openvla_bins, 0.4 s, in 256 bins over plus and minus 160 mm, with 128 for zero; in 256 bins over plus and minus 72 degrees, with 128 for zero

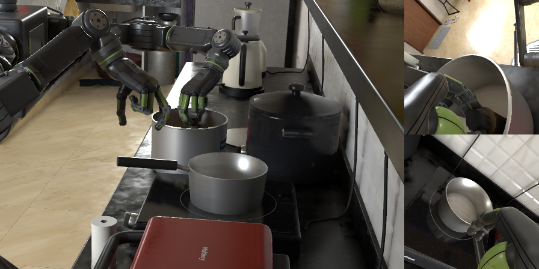R -130 -28 1430, -4 95 30, 98 9 -17, 63, tips 15 8 124, 23 86 126, 6 86 125, -10 40 66, -21 39 59. L -25 -45 1832, -4 95 30, 69 -19 70, 25, tips 15 -25 125, 24 -66 126, 6 -64 126, -10 -40 66, -22 -39 60. Base. Camera 635, 4 -95 -30

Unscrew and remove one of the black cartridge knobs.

128 128 128 128 128 128 169 128 128 128 128 128 128 128 128 128 128 128 128 128 128 128 129 128 128 130 79 112 20 130 116 123 127 132 126 128 132 125 128 129 127 129 128 127 128 128 128
